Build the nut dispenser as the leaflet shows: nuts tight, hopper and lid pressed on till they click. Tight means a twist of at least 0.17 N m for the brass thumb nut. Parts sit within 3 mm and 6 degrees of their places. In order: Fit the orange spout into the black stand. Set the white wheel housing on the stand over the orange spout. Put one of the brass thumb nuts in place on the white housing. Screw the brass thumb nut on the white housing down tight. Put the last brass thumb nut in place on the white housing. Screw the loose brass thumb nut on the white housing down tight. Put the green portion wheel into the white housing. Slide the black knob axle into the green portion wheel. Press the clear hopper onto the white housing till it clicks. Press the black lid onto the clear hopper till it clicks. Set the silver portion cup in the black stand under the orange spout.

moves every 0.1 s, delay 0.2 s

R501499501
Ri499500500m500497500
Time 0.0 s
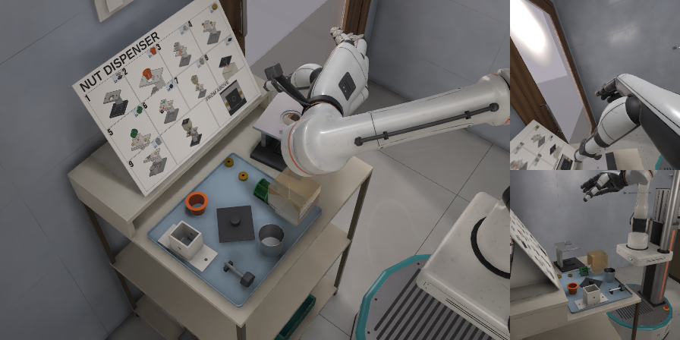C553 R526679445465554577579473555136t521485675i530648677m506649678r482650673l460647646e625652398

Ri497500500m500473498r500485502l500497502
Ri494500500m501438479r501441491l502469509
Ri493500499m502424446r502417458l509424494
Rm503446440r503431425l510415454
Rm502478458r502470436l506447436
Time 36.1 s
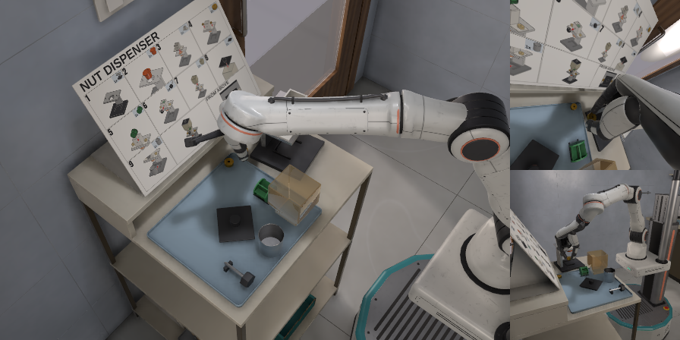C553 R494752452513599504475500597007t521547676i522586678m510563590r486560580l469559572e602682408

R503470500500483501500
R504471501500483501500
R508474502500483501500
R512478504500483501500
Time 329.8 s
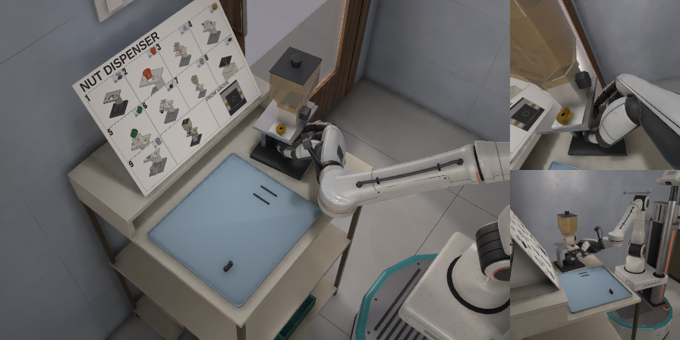C553 R525771473437554555566500575036t521527677i522605678m509564589r486561579l469559572e640699404

Rt500494500m500499508r500497508l501497507
Rm500500509r500498506l501499504
Rm500499508r500496506l502497505
Rm500499507r500498505l501498504
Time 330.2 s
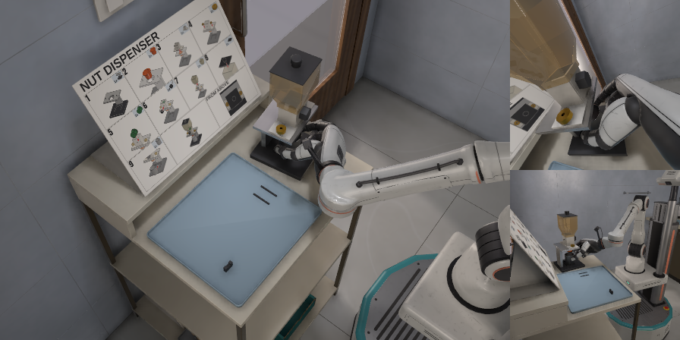C553 R525771473437554555566500575046t522520677i522612678m509563598r486558586l469556578e640699404

R502499500l501498504
R509498496r500500503
R518497490m500500501r500501502l500501502
R526494485r500501502
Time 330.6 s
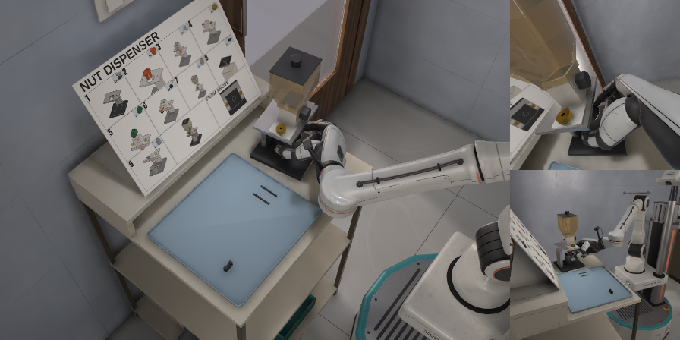C553 R527771472437554556566500575046t521520677i522612678m509562605r486556591l470554582e642699404

R531491483l500501502
R532484482
R531477482
R526473485
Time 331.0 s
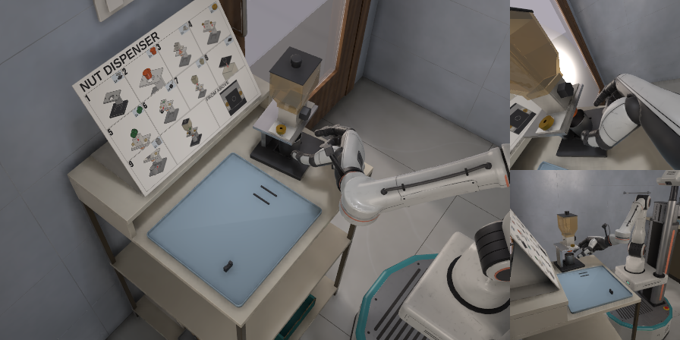C553 R538767466437554556566500575046t521520677i522612678m509562605r486557593l470555584e652699403

R520473489
R514476493
R511481495500500500500
R506488497
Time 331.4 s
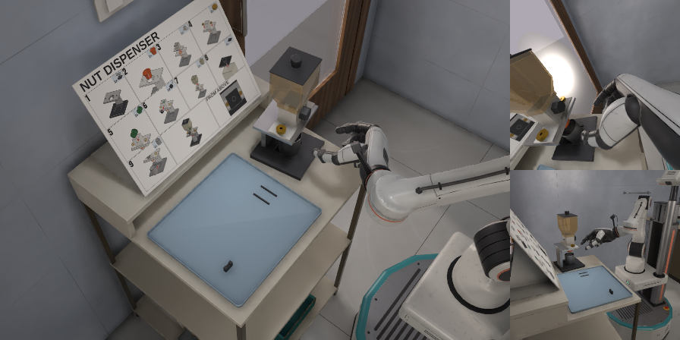C553 R549755459437554555566500575046t521520677i522612678m509562605r486557593l470555585e670702405

hold
hold
hold
hold
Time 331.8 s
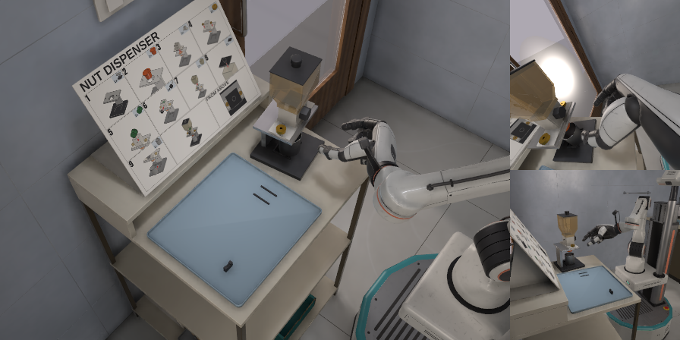C553 R550752458437554555566500575046t521520677i522612678m509562605r486557593l470555585e672702405

hold
hold
hold
hold
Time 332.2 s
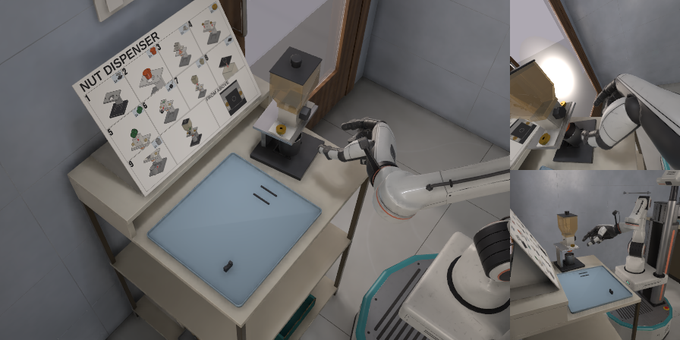C553 R550752458437554555566500575046t521520677i522612678m509562605r486557593l470555585e672702405

hold
hold
hold
hold
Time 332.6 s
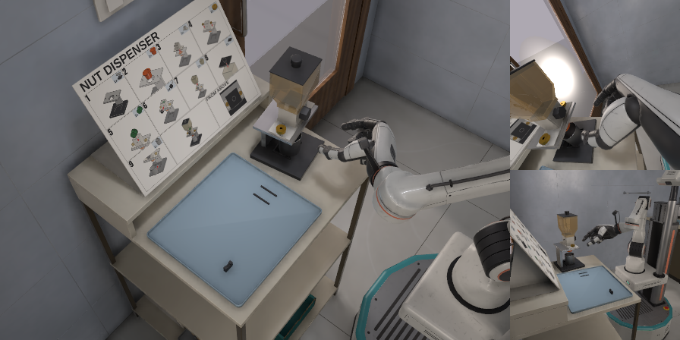C553 R550752458437554555566500575046t521520677i522612678m509562605r486557593l470555585e672702405

done
